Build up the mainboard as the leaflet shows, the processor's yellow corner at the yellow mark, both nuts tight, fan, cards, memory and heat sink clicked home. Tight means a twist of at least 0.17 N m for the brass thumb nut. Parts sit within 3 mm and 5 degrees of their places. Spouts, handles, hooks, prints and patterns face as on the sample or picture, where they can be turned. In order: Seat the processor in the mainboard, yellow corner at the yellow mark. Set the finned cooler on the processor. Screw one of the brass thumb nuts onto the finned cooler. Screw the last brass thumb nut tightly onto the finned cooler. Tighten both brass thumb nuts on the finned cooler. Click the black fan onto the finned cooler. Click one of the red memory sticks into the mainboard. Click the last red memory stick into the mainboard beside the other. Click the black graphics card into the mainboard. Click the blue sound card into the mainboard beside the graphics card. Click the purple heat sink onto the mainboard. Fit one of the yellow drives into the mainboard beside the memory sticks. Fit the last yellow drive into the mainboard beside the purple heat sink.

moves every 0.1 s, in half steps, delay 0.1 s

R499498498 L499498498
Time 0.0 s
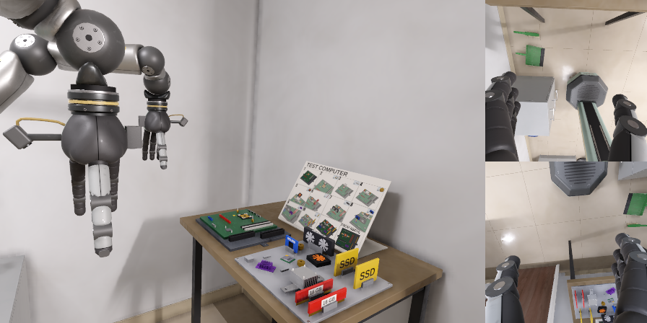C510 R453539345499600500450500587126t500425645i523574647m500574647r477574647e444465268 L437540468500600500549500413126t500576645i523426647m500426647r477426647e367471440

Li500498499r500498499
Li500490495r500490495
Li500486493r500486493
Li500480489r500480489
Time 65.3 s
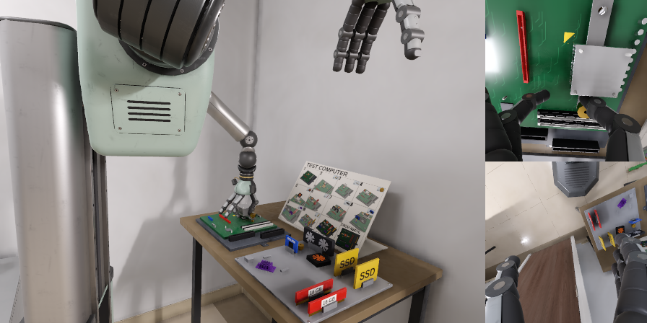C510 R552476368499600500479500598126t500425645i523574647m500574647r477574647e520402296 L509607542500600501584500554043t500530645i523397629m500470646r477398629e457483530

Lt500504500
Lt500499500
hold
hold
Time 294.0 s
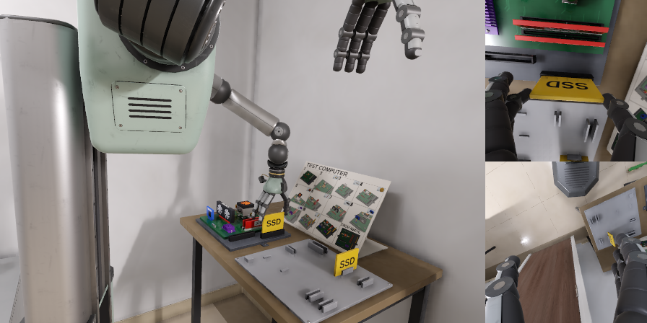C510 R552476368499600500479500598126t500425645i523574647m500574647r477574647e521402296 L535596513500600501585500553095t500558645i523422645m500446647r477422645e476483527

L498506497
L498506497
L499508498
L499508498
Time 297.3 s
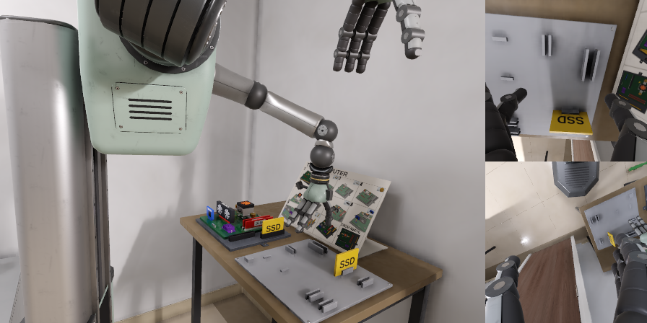C510 R552476368499600500479500598126t500425645i523574647m500574647r477574647e520402296 L570591474500600501585500553109t500565645i523398630m500438647r477400632e515487505

L565502421e568504422
L559508429e561508419
L544514448
L521520471
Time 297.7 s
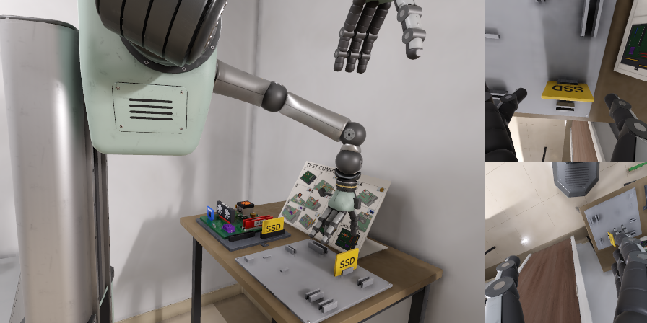C510 R552476367499600500479500598126t500425645i523574647m500574647r477574647e520402296 L584592458500600500584500554109t500565645i523398630m500438647r477398629e527489489

L505516491
L500506500
hold
hold
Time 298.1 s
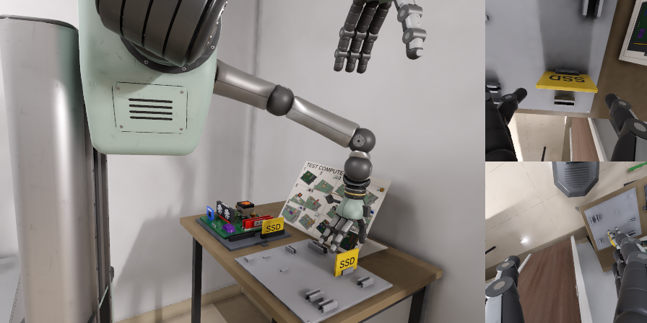C510 R552476367499600500479500598126t500425645i523574647m500574647r477574647e520402296 L586595456500600500584500554109t500565645i523398630m500438647r477398629e528490487

hold
hold
hold
hold
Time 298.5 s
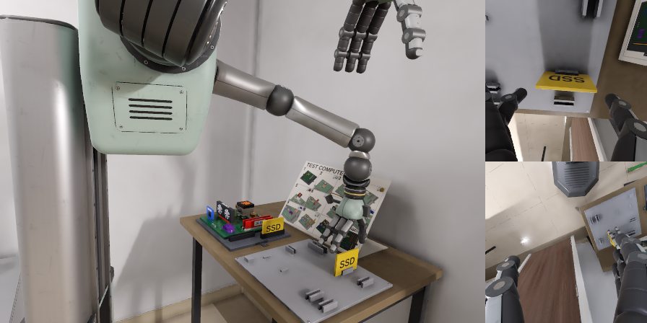C510 R552476367499600500479500598126t500425645i523574647m500574647r477574647e520402296 L586595455500600500584500554109t500565645i523398630m500438647r477398629e528490487

hold
L496504501
L496512501
L496522501
L497524500
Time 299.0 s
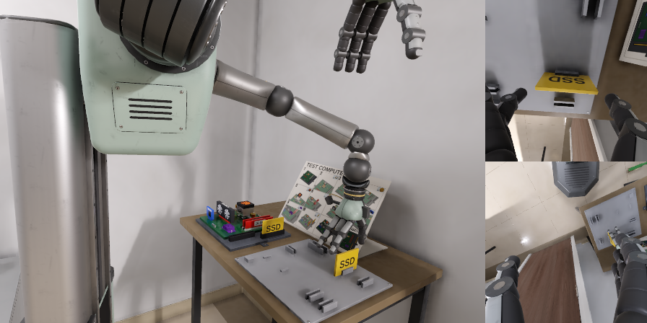C510 R552476367499600500479500598126t500425645i523574647m500574647r477574647e520402296 L586597456500600500584500554109t500565645i523398630m500438647r477398629e528492487

L497522500
L500514500t500499500m500501500
L498506501t500495500m500505500
L497500500500502500500t500492500m500508500
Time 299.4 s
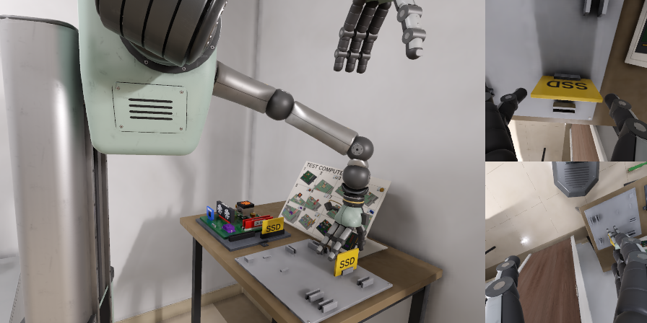C510 R552476367499600500479500598126t500425645i523574647m500574647r477574647e520402296 L586602456500600500584500554108t500564645i523398630m500438647r477398629e528494485

Lt500491500m500505500
L497498500t500498500m500505500
Lt500503500
Lt500499501i500501501m500511501r500503503
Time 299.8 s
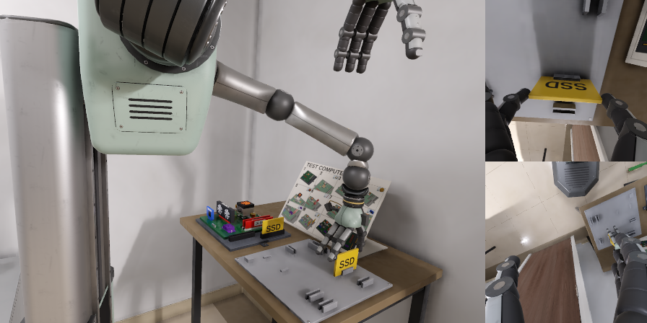C510 R552476367499600500479500598126t500425645i523574647m500574647r477574647e520402296 L586602456500600500585500553098t500559645i523398630m500443646r477398629e528494485

L497496500t500492501i500505504m500517501r500505505
L497486500t500490501i500508506m500517501r500506505
L496474501t500486501m500518500r500506505
L491462505i500506505r500506505
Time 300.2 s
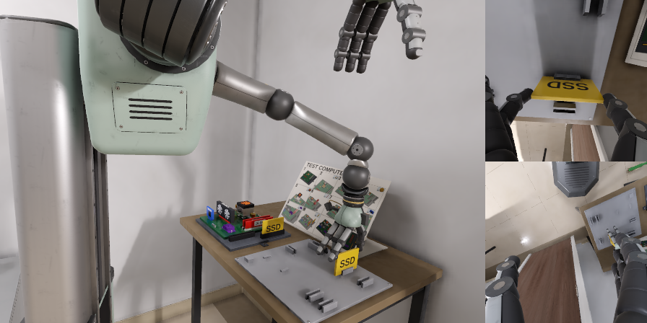C510 R552476367499600500479500598126t500425645i523574647m500574647r477574647e520402296 L586600456500600500585500553095t500560646i523404634m500447647r477403634e528493486

L482454509i500507504r500507505
L456454524i500507504
L431460541i500507504r500505504
L418464551i500507504r500506503
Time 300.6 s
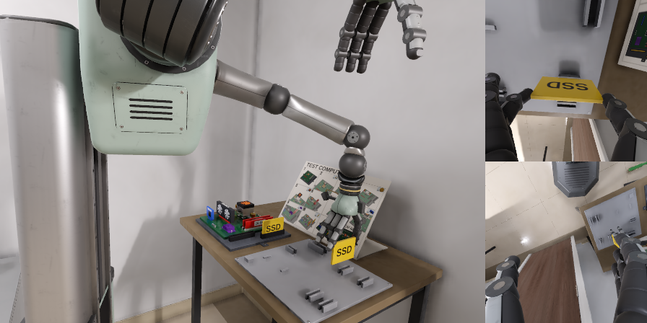C510 R552476367499600500479500598126t500425645i523574647m500574647r477574647e520402296 L579591460501600500585499553094t500559646i523412640m500447647r477410639e521487498

L410468554
L408472554i500507504r500504502
L409474553501500502500i500506503r500505503e427480562
L409476553r500506503e425478556
